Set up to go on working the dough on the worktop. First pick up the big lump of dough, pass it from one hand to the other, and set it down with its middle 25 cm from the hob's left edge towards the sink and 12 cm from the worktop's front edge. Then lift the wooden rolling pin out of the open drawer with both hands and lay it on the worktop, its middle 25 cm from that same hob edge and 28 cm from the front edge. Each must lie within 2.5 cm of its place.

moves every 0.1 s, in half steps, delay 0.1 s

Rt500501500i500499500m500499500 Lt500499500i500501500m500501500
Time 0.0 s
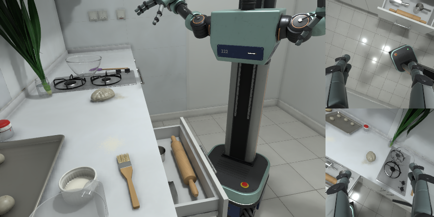C526 R480517553429564472442469575126t500425646i512574647m488574647e516502645 L634540452481597484453505588126t500575645i512426647m488426647e717506483

R498500499t500503501i500498501m500498501 L498500499499500502500t500495500i500505500m500505500
R494502498501500498500t500515505i500489504m500489504 L491502496500502504500i500505500m500505500
R490504494501502496500t500504501i500497501m500497501 L478508491502504512500t500495500i500505500m500505500
R484508491503502493500t500515504i500488503m500488503 L462514487501504518500t500496500i500504500m500504500
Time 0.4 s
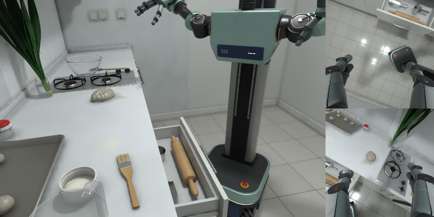C526 R479517553429565473442469575118t500433648i512568649m488568649e515502645 L632540451479597485454504589122t500570646i512431647m488431647e717507482

R481510488503502493500t500525503i500481503m500481503 L453516483503506520500t500496500i500504500m500504500
R478510489503502493500t500497499i500503499m500503499 L450516484503508520500i500503500m500503500
R478512491501502492500t500503499i500497500m500497500 L449514488502508522500t500498501i500502501m500502501e472594426
R478512491501502492500t500481494i500513495m500513495 L446512489501508524500t500500499i500501500m500501500e455620415
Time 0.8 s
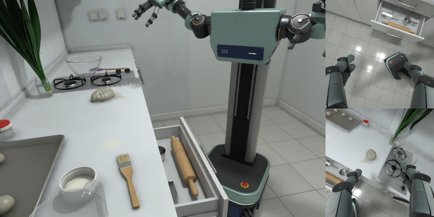C526 R474520551433570475442471576099t500444651i512560651m488560651e512500642 L621544448463592488459495591113t500566646i512436647m488436647e715518471

R477514487503502493500 L444510488499508523500t500494502i500505501m500505501e438612423
R473516487504502491500i500509497m500509497 L442510489498510521500t500484503i500513502m500513502e438598439
R470518488502502490500 L437510492497510523500t500498500i500501500m500501500e435590452
R466524488500502489500 L426508492496512526500t500505498i500495499m500495499e420600457
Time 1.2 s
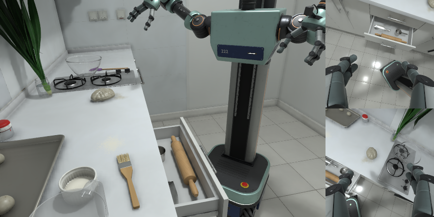C526 R469523547438575478441473576121t500430646i512569647m488569647e507500638 L609546445448585492467489594096t500557648i512443648m488443648e704543455

R461526489500504489500t500499500 L418508491493514527500e402610460
R457526485498504488500 L410506488491516529500
R455528482496502490500 L404506487490518530500
R457530485495500491500 L401506488492520531500
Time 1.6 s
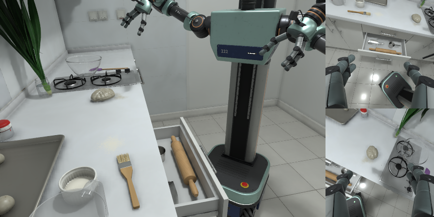C526 R460530544444580479440479578124t500429645i512570647m488570647e499504633 L589548442430571495480488597111t500564646i512436647m488436647e682566447

R458532487496500494500 L400508492493520529500
R462534487498502499500 L397512493495522528500
R467538485499502504500 L399514494497524525500
R472538478496502505500 L400516496497526523500
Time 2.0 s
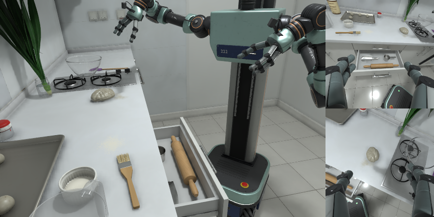C526 R450537540446581477440483578124t500429645i512570647m488570647e489517628 L566550440416555505499489599112t500565645i512436647m488436647e652587451

R474538472493504506500e486524486 L398518498497528518500
R479538472495504507500e507470505 L398516498495530513500
R481534471493502506500e516432504 L400512496494532510500
R483532467491504505500e521414496 L398512496495532507500
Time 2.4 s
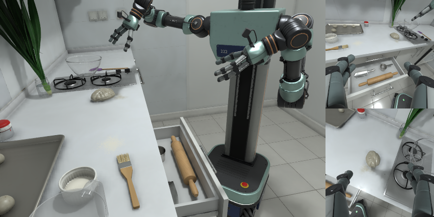C526 R444546534443578475443484580124t500429645i512570647m488570647e485523625 L543554440414545524523493597112t500565645i512436647m488436647e625593462

R482528465490504503500 L399514494496530505500
R479524466489502500500 L396512495494526504500
R478518469488502497500 L398510496494520504500
R479514477488502497500 L398508498494514504500
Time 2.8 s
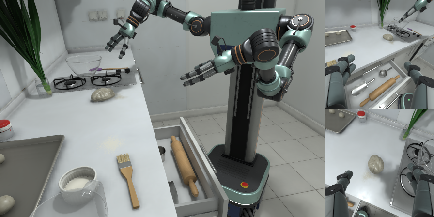C526 R439553526441576472445489583124t500429645i512570647m488570647e488506622 L520558439420543541544497590112t500565645i512436647m488436647e606584465

R482510480489502496500 L403506495492510503500
R485508483491502496500 L413504495490504503500
R488506487492500499500 L428502497490500503500
R493504491494500500500 L445500497491498501500
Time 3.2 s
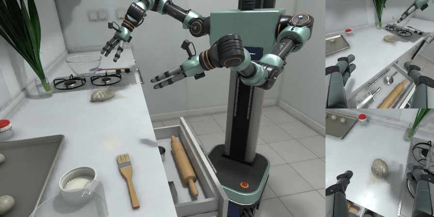C526 R434556522443575467447496584124t500429645i512570647m488570647e489500617 L498560440422544545551503586112t500565645i512436647m488436647e594570465

R494502493496500499500 L460500497491498501500
R498500495498500499500 L477498497
R499500497498500499500 L491498496497498501500
hold
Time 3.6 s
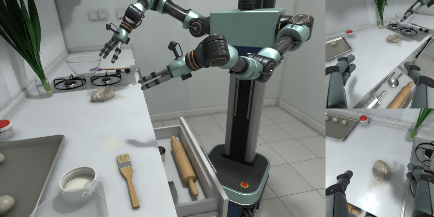C526 R433557520444575465446499584124t500429645i512570647m488570647e489498616 L490560439422546543551507585112t500565645i512436647m488436647e590562466

hold
hold
hold
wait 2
R506496502
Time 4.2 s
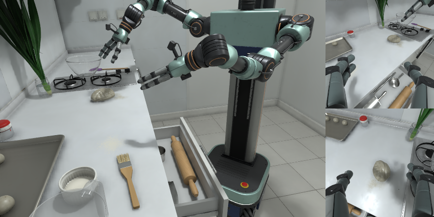C526 R432557520444575465446499584124t500429645i512570647m488570647e488499616 L489560439422546542551507586112t500565645i512436647m488436647e589562466

R507494503 L506496500
hold
hold
L504496501
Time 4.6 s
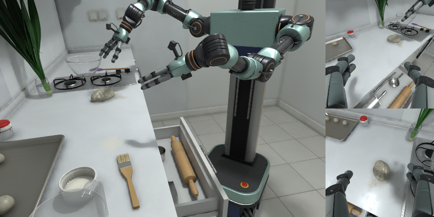C526 R433557520444575465446499584124t500429645i512570647m488570647e489499616 L490560439422546542551507586112t500565645i512436647m488436647e589562465

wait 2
R503496503
R500496506499502502500
R496496511
R494496515
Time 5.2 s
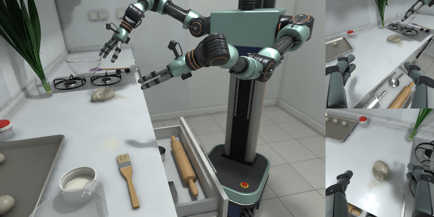C526 R432557521443575465447499585124t500429645i512570647m488570647e488500617 L490560439422546542551507586112t500565645i512436647m488436647e589562466

R493494519501502503500
R493494519500502504500
R491496518
R491498518499502504500
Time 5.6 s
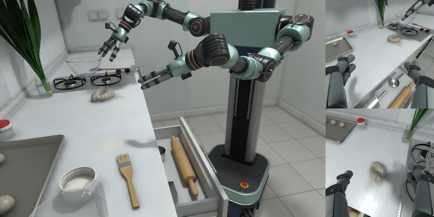C526 R430556524442574466448498585124t500429645i512570647m488570647e486509621 L490560439422546542551507586112t500565645i512436647m488436647e589562466

R493498517
R497500514501502503500
R498502510e488568493
R502502505e484586485
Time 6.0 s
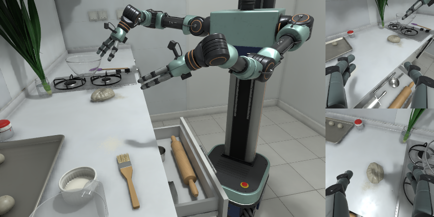C526 R428556527440573466449498586124t500429645i512570647m488570647e482530622 L490560439422546542551507586112t500565645i512436647m488436647e589562466

R504502500e486590477
R508504497
R512502492501500498500
R513500490
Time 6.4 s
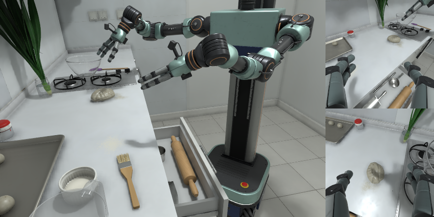C526 R428557526440573466449498586124t500429645i512570647m488570647e480543618 L490560439422546542551507586112t500565645i512436647m488436647e589562466

R514500486499498497500
R517498485
R517498485501498498500
R514496486
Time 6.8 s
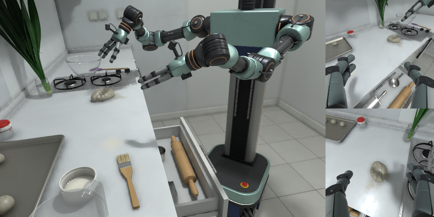C526 R431557522442574465448499585124t500429645i512570647m488570647e479556609 L490560439422546542551507586112t500565645i512436647m488436647e589562466

R513496490501500498500
R511496494
R508498497500498500500
hold
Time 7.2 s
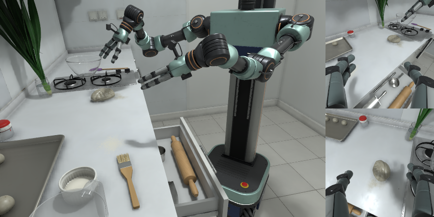C526 R433557520444575465447499585124t500429645i512570647m488570647e478562601 L490560439422546542551507586112t500565645i512436647m488436647e589562466

L504498501
hold
hold
R504500501 L504502500
R504512501e500520494 L504512501e499512497
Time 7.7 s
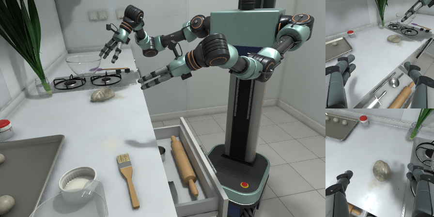C526 R433557520444575465447499585124t500429645i512570647m488570647e478563602 L490560439422546542551507586112t500565645i512436647m488436647e589562466

R504528501e499538491 L504528501e499528497
R502542501e500546496 L502542501e498538499
R502550501e502542505 L502550501e500542500
R504544501e501542503 L504544501e500540500
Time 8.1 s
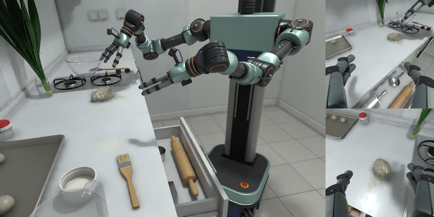C526 R433564520444575465447499585124t500429645i512570647m488570647e478568602 L490566439422546542551507586112t500565645i512436647m488436647e589568466

R505534504e500544496 L506536502e499536497
R503536503e500546496 L504538501e499538497
R502542501e500548496 L504542501e501540498
R502540501e500548494 L504540501e500538500
